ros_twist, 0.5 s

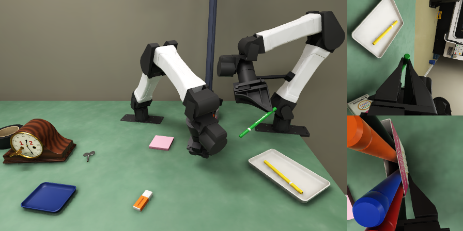R 241 29 39, -47 11 -88, 23 97 -1, 11. L 242 208 171, 80 18 -57, 60 -16 79, 9. Camera 871 71 464, -86 -23 -46, -23 97 -5

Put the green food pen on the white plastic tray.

right_twist: {linear: {x: 0.000, y: 0.000, z: 0.000}, angular: {x: 0.00, y: 0.00, z: 0.00}}
right_gripper: {position: 0.009}
left_twist: {linear: {x: 0.009, y: 0.016, z: -0.037}, angular: {x: -0.47, y: -0.07, z: 0.52}}
left_gripper: {position: 0.006}
